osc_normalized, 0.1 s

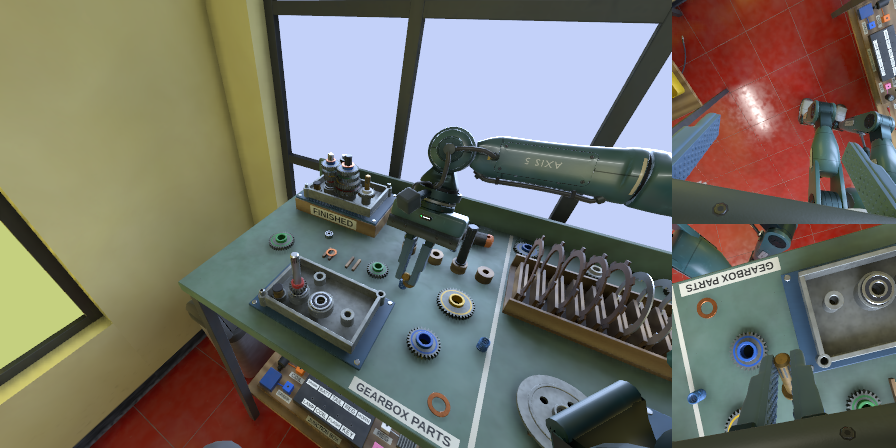R 378 -256 130, -22 33 -92, 80 59 2, 13. L 320 368 270, -1 0 -100, 0 -100 0, 110. Base. Head -20 38. Camera 111 -30 492, 74 -27 -61, -34 -94 0

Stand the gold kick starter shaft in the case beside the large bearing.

[0.014, 0.046, 0.004, 0.073, 0.043, -0.075, 1.00, 0.000, 0.000, 0.000, 0.000, 0.000, 0.000, -1.00, 0.000, 0.000, 0.000, 0.000, 0.000]
